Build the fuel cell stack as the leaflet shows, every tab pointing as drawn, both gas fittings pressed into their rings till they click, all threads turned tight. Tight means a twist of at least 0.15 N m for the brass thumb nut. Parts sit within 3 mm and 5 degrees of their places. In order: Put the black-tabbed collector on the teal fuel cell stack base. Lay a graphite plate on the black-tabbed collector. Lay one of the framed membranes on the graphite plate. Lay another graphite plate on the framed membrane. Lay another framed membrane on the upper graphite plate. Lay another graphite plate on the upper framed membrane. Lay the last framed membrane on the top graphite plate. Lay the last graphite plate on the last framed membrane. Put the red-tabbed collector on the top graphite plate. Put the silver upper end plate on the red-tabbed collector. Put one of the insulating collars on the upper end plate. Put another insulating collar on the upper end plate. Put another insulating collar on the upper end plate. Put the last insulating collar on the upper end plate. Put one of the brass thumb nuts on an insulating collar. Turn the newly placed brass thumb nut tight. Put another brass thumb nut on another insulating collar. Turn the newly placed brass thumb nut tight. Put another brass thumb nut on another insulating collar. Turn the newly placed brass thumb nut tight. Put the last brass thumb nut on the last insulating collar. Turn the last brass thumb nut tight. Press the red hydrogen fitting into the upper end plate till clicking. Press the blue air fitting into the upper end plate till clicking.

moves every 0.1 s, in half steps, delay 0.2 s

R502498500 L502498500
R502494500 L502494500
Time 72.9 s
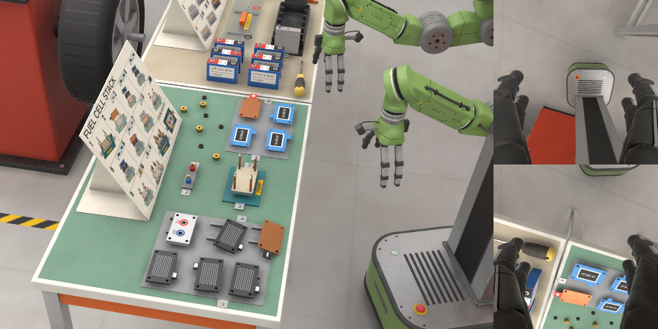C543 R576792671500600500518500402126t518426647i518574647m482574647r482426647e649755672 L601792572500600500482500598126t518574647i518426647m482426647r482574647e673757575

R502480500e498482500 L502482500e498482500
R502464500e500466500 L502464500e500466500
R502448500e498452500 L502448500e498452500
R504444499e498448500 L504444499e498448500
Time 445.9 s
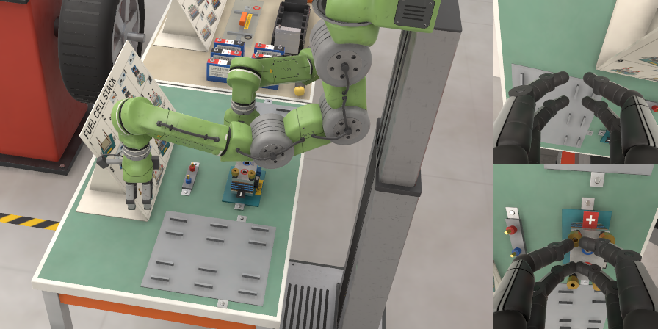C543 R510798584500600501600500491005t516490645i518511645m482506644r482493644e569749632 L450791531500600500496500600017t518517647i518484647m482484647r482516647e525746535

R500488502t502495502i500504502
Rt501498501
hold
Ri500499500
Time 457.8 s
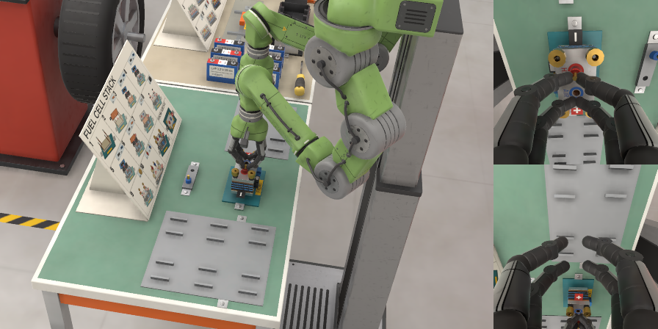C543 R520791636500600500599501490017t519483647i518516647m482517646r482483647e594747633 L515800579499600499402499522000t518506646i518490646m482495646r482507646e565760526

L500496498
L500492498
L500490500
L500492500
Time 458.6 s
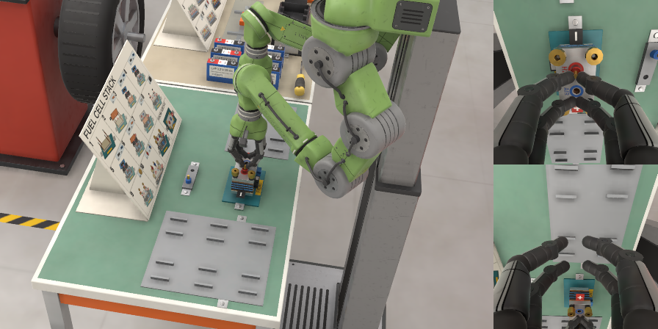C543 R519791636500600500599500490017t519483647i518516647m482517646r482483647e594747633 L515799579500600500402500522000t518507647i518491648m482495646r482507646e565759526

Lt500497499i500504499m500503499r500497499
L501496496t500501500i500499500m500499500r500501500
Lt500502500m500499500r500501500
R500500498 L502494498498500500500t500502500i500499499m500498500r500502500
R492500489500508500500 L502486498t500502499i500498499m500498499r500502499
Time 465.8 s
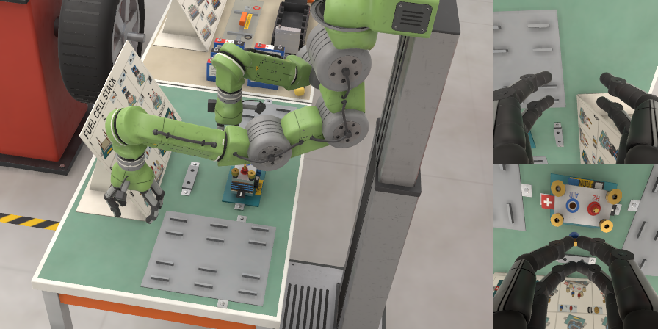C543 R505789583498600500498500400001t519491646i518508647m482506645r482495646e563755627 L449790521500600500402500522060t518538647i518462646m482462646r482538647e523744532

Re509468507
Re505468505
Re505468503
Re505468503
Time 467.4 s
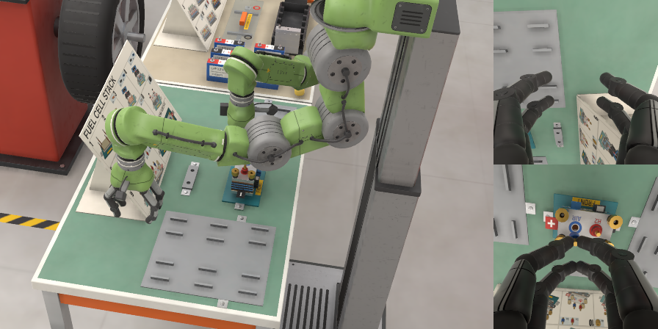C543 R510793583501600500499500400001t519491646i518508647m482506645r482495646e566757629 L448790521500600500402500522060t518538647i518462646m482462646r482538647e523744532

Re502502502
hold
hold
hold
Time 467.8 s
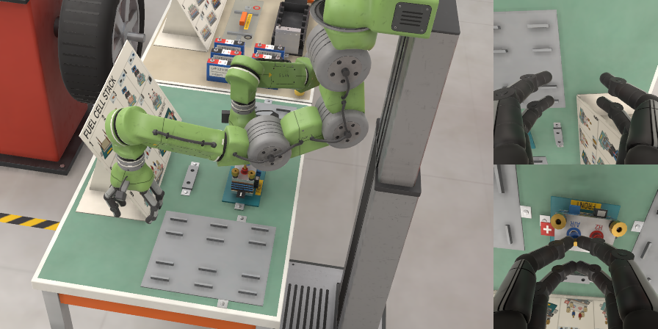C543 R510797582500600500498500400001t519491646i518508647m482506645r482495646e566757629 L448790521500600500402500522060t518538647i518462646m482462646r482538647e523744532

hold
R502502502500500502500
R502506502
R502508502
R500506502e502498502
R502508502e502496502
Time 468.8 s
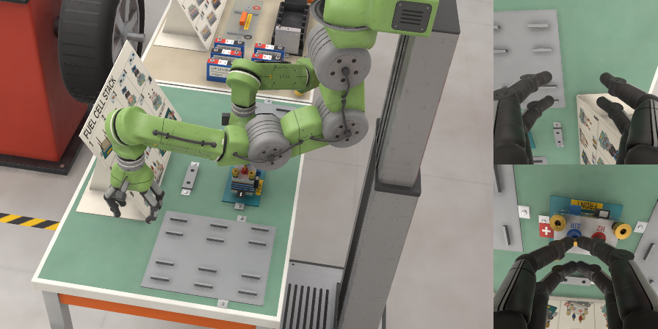C543 R510799583500600500498500400001t519491646i518508647m482506645r482495646e567758630 L448790521500600500402500522060t518538647i518462646m482462646r482538647e523744532

hold
hold
R503508504
R503514504
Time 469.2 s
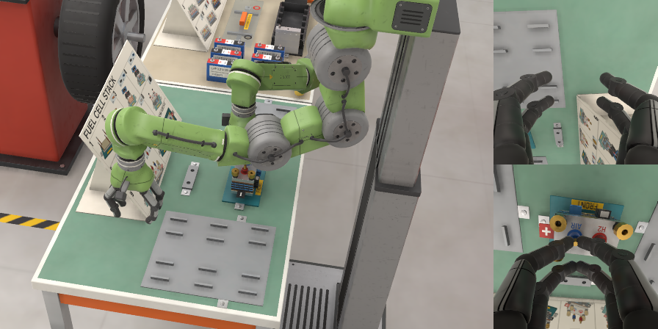C543 R510799583500600500498500400001t519491646i518509647m482506645r482495646e568758630 L449790521500600500402500522060t518538647i518462646m482462646r482538647e523744532

R503518504
R503524504
R503530504
R503532504502500500500
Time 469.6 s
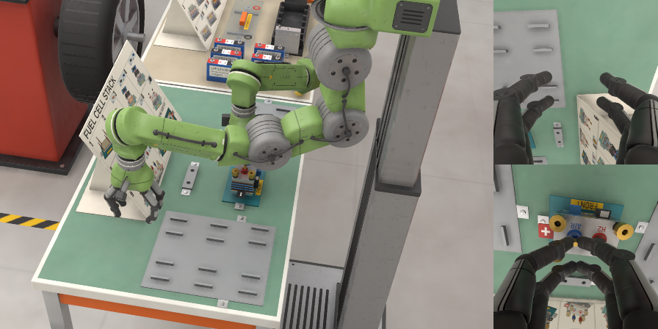C543 R510800582500600499499499400001t519491646i518508646m482506645r482495646e567758630 L449790521500600500402500522060t518538647i518462646m482462646r482538647e523744532

R503532506
hold
R503522506
R503512506
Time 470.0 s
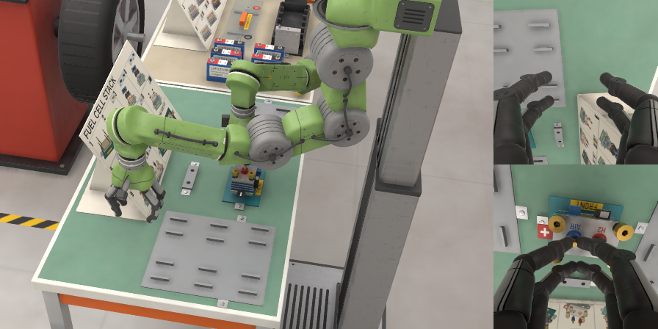C543 R510800582500600499499499400001t519491645i518508646m482506645r482495646e567758630 L449790522500600500402500522060t518538647i518462646m482462646r482538647e523744532

R503504504
R503496504
R503492504
R503490504
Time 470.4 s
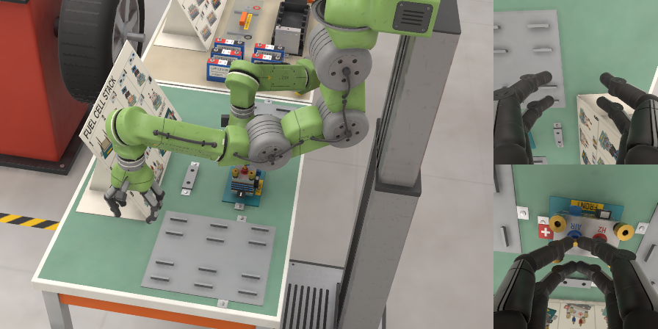C543 R510800583501600500499500400001t519491646i518509646m482506645r482495646e567758630 L448790521500600500402500522060t518538647i518462646m482462646r482538647e523744532

hold
Ri500482492
hold
hold
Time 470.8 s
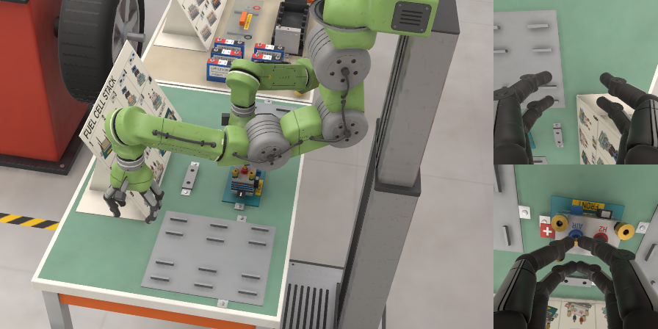C543 R510799583500600500498500400001t519492646i518509647m482506645r482495646e568758630 L448790521500600500402500522060t518538647i518462646m482462646r482538647e523744532

R502494500t500505498i500491497m500494498r500506498
Rt500501500i500501500m500499500r500501500
R504494499t500499500m500501500r500499500
R504494499t500499499i500502499m500502499r500499499
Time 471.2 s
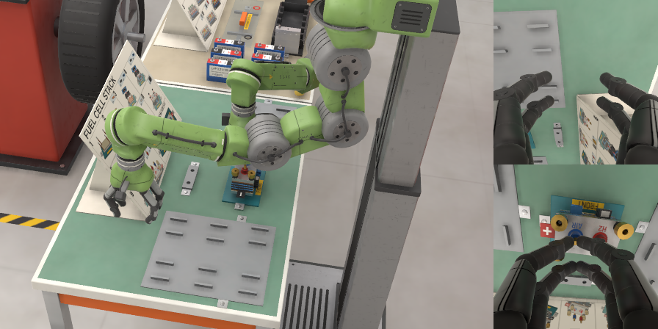C543 R510799583499600500499500400003t519490647i518510648m482507646r482494646e567758630 L448790521500600500402500522060t518538647i518462646m482462646r482538647e523744532

R504486499t500498499i500502499m500502499r500498499
R503476506t500502500i500499500m500499500r500501500
R501472534t500496500i500505500m500505501r500494501
R501474566t500490500i500510500m500511501r500488501
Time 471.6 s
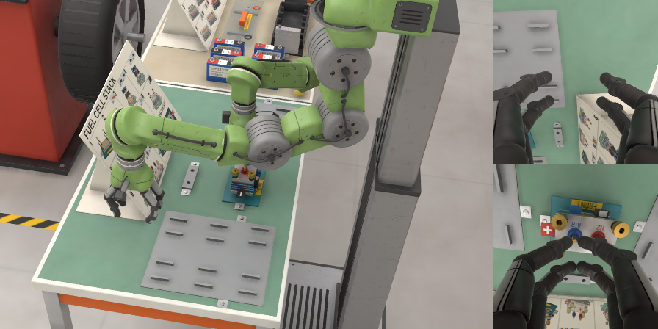C543 R510795583500600500499500400005t519490647i518511647m482508645r482493646e567756630 L448790521500600500402500522060t518538647i518462646m482462646r482538647e523744532

R501482593t500485500i500515500m500517501r500483501
R501488607t500483500i500517500m500519501r500481501
R499494611t500483500i500518499m500520500r500480500
R499494613t500488500i500514500m500514500
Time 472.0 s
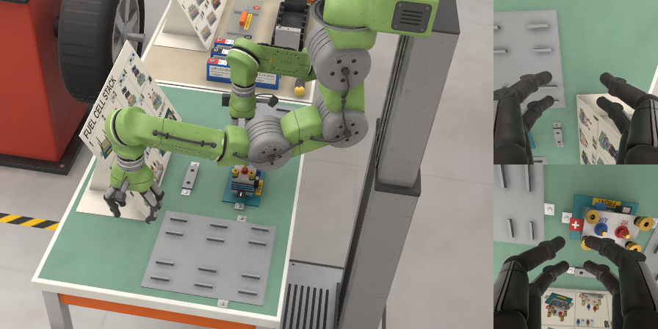C543 R510792602500600499499499400039t519472647i518527647m482527647r482474647e574753635 L449790521500600500402500522060t518538647i518462646m482462646r482538647e523744532

R499494611i500508500
R499496611r500496500
R498496605
R501496595
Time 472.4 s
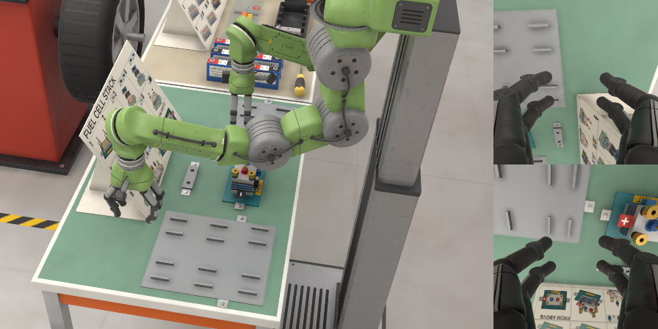C543 R509790625500600499499499400059t519463647i518537647m482537647r482463647e582751636 L449790521500600500402500522060t518538647i518462646m482462646r482538647e523744532

R502496570
R500498544
R501500522
hold
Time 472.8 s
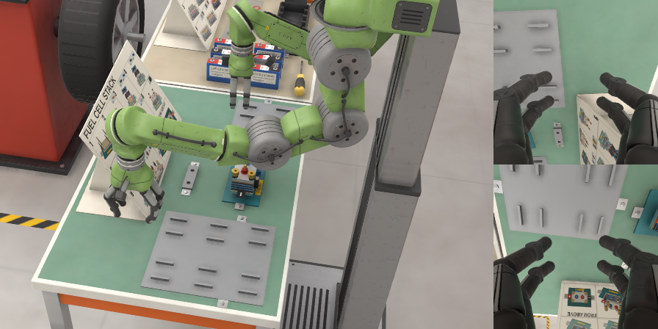C543 R509790637500600499499499400059t519463647i518538647m482538647r482462647e583749633 L448790521500600500402500522060t518538647i518462646m482462646r482538647e523744532

hold
hold
hold
hold
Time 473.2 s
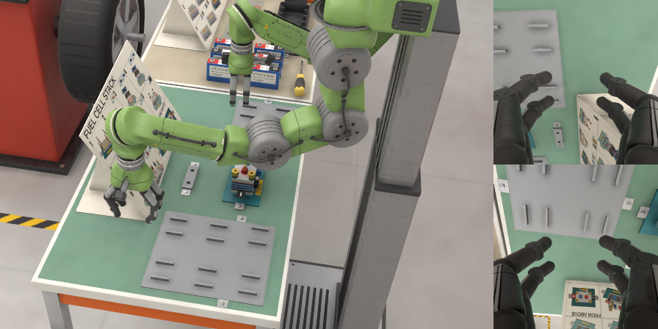C543 R509790638500600500499500400059t519463647i518538647m482538647r482462647e583749633 L448790521500600500402500522060t518538647i518462646m482462646r482538647e523744532

hold
hold
hold
hold
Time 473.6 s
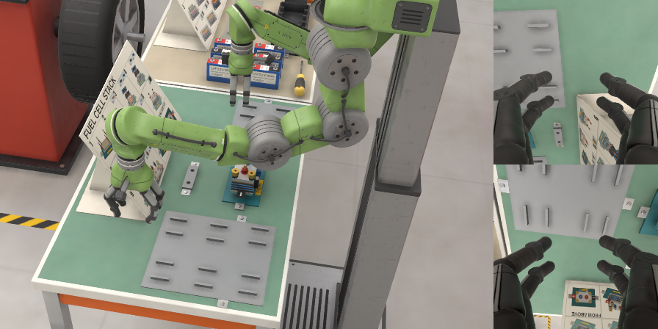C543 R509790638500600500499500400059t519463647i518538647m482538647r482462647e583749633 L448790521500600500402500522060t518538647i518462646m482462646r482538647e523744532

hold
hold
hold
hold
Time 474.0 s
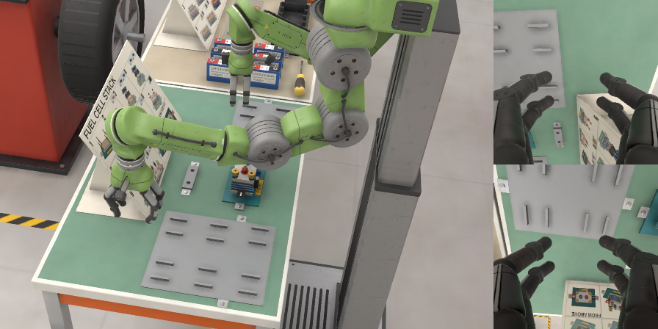C543 R509790638500600500499500400059t519463647i518538647m482538647r482462647e583749633 L448790521500600500402500522060t518538647i518462646m482462646r482538647e523744532

done
